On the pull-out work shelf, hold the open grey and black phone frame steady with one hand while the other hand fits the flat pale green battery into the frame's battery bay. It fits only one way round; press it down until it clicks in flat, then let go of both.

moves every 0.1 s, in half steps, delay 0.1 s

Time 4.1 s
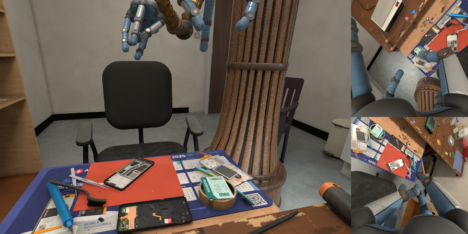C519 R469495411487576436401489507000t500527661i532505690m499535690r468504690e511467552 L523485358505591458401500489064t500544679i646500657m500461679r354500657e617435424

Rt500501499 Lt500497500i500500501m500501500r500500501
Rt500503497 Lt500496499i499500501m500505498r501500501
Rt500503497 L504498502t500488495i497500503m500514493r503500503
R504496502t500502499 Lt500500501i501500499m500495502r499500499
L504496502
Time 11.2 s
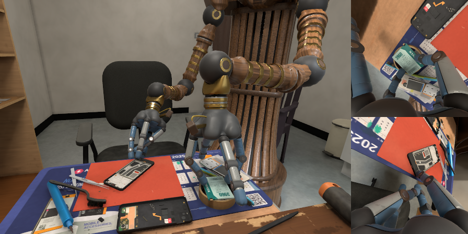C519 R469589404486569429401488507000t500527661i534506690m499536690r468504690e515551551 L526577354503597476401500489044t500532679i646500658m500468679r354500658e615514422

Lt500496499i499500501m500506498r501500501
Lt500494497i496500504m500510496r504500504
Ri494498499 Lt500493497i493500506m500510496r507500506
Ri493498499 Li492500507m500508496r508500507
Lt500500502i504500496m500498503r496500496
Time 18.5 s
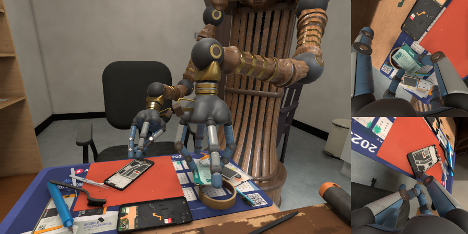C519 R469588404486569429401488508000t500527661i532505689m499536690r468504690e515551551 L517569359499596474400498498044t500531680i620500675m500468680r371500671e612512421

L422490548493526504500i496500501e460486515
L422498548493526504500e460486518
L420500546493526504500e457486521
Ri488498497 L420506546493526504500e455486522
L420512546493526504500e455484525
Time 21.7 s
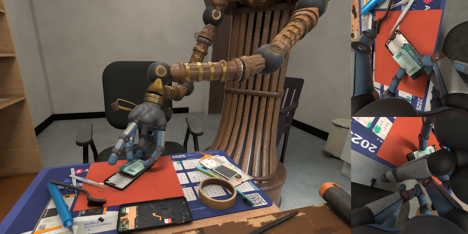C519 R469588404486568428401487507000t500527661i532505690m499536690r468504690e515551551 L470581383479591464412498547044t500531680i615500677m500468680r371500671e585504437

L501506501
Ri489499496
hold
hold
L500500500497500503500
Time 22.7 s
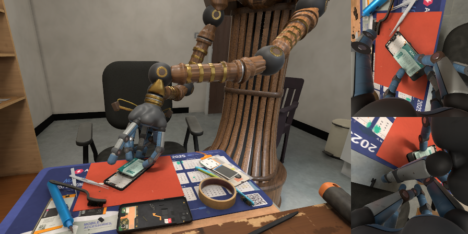C519 R469588404486568428401488507000t500527661i532505689m499536690r468504690e515551551 L469580383474589462412495548044t500531680i615500677m500468680r371500671e588507436

Ri486499496
Ri487498497
hold
hold
hold
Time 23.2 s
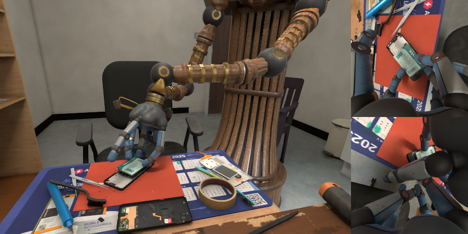C519 R469588404486568428401487507000t500527661i532505690m499536690r468504690e515551551 L469580382473588461412494548044t500531680i615500677m500468680r371500671e589508436

Ri488498496 L503498500499500501500
Ri489498497 L503502500
Ri488498496 L504506502
L504504502
L506500500
L507498502
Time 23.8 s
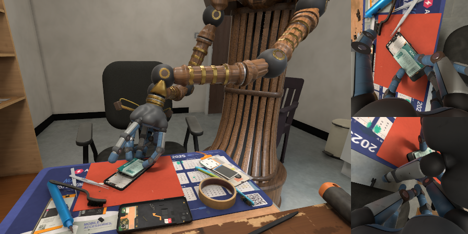C519 R469588404486568428401487507000t500527661i532505689m499536690r468504690e516551551 L469581382473588461412494548044t500531680i615500677m500468680r371500671e590509436

L506500503499500499500
L503500503497500497500
L503502503496500496500
L503504503
Ri488499497 L501504501
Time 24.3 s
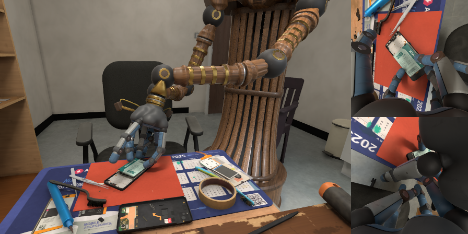C519 R469588404486568428401488507000t500527661i532505689m499536690r468504690e516551551 L470581383474588460412496548044t500532680i615500677m500468680r371500671e589509436

L501504501
hold
hold
L501498501496498501500
R503504500 L501496501496498504500
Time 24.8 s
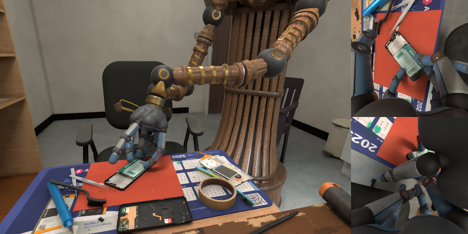C519 R469588404486568428401488507000t500527661i532505690m499536690r468504690e516551552 L470582383474588460413496548044t500532680i615500677m500468680r371500671e589508436

L501494501496498504500
L501492501496498504500
L500490500497498506500e504500496
L500492500497498506500e503498494
hold
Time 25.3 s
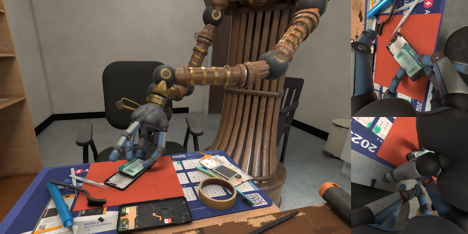C519 R469588404486568428401488507000t500527661i532505690m499536690r468504690e516551551 L469580383471586458412493548044t500532680i615500677m500468680r371500671e592510435

hold
hold
L503498500501500501500
L503502500
L504506502
L506504500
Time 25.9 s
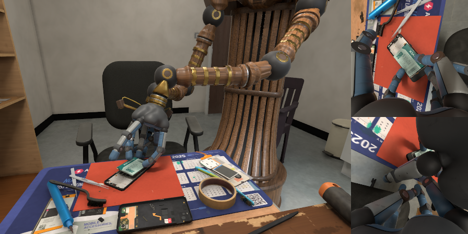C519 R469588404486568428401488507000t500527661i532505690m499536690r468504690e516551551 L469581382469586459412492548044t500532680i615500677m500468680r371500671e593511435

L507502502
L507500502
L507500502497500497500
Ri489499496 L504502502
L501502504497500497500
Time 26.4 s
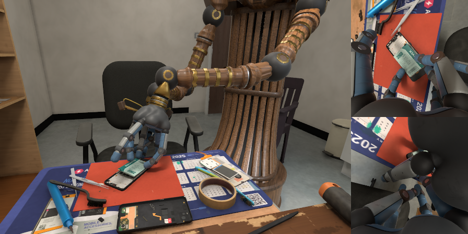C519 R469588404486568428401488507000t500527661i532505690m499536690r468504690e516551551 L470582383470586458412493548044t500532680i615500677m500468680r371500671e593511435

L501504504497498497500
L501504501497498497500
Ri487499496 L501504501
Ri486499496
hold
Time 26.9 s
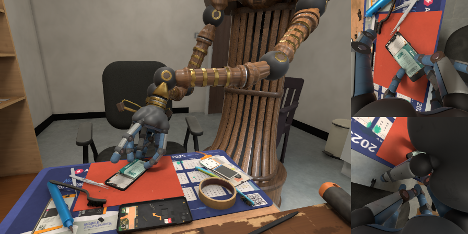C519 R469589404487568428401488507000t500527661i532505689m499536690r468504690e516551551 L470582383472586458412494548044t500532680i615500677m500468680r371500671e592510436

hold
L503498500499500499500t500489495i503500499m500515493r499500499
L503494500500500500500t500495497i515500493m500508496r492500494
L504488502t500502498i519500490m500499498r487500490
L503484500t500504499i521500486m500496499r485500488
Ri487499497 L501490499497500500500i516500489m500495500
L499496496496500501500i512500490m500496501
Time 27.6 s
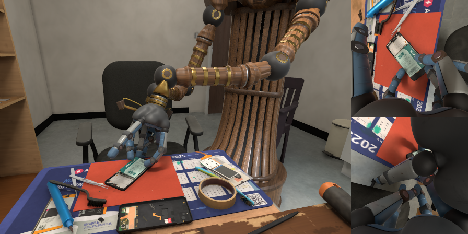C519 R469588404486568428401488507000t500527661i531505689m499536690r468504690e515551551 L470581383471586459413494548046t500534678i634500667m500468678r360500662e592511435

Ri488499497
Lr499500499
Lt500497500m500502500
Lt500492500m500508500
Ri489498497 Lt500499500m500502500
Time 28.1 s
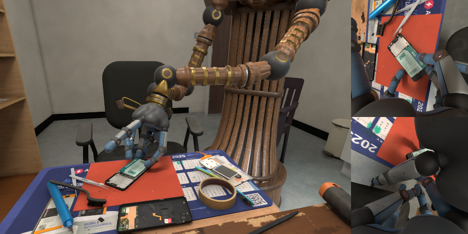C519 R469588404486568428401488507000t500527661i531506690m499536690r468504690e515551551 L470580382471585457413494548050t500534679i645500657m500465679r354500658e592511435

Lt500496498i499500502m500507497r502500502
Lt500496500i501500500m500504500r499500500
Lt500496501
Lt500497501m500502501
Ri490498497
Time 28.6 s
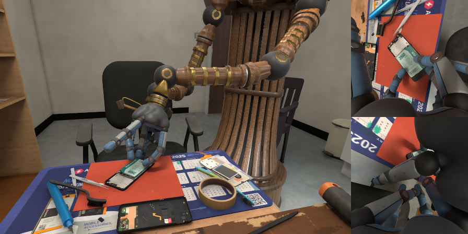C519 R469588404486568428401488507000t500527661i531505690m499536690r468504690e515551551 L470580382471585457413494548036t500527679i647500657m500472679r354500658e592511435

Lt500494498i497500502m500508497r502500501
Lt500499500i499500500m500501500r500500499
Lt500496498i499500501m500506498r501500500
L500500497499498501500t500502501i502500498m500498502r496500496
L500504494r495500496
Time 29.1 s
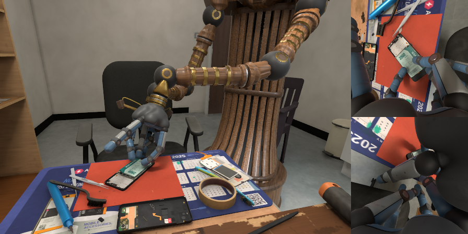C519 R469588404486568428401488507000t500527661i531505689m499536690r468504690e515551551 L470580382471585457413494548027t500523678i646500658m500477677r360500663e592511435

L500508497499500501500t500502501r495500496
Ri490498497 L501512499i505500496m500499500r495500496
L501514501i505500496r496500496
L503514503
Ri490498497 L504518502r497500497
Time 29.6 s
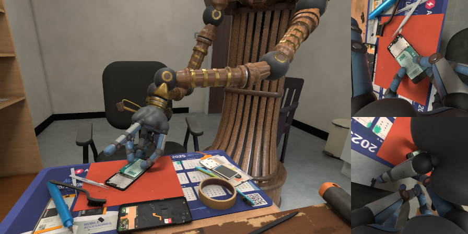C519 R469588404486568428401488507000t500527661i532505689m499536690r468504690e515551551 L469582381470585457413493548030t500525678i645500658m502476678r357500660e592511436

L504522502m498499501r496500496
Lr497500497
Ri490498497 Lt500496499i498500502m496503499r499500499
Lt500493496i494500505m496508496r502500502
Lt500491496i492500507m496511495r506500505
